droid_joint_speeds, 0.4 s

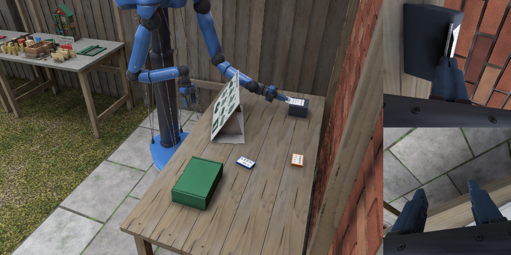R joints -39 -30 131 -8 -91 38, 257 -110 61, 21 0 -98, 0 100 0, 60. L joints 0 16 60 -85 -21 1, 718 294 84, 90 35 -25, 23 9 97, 0. Torso joints 705. Base. Camera 1482 -1312 1057, -59 58 -57, 72 69 -4

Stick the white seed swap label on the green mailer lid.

[0.00, 0.00, 0.00, 0.00, 0.00, 0.00, 0.36, -0.04, -0.19, 0.46, 0.64, -0.10, -0.68, 0.98, 0.000, 0.000, 0.000, 0.000]
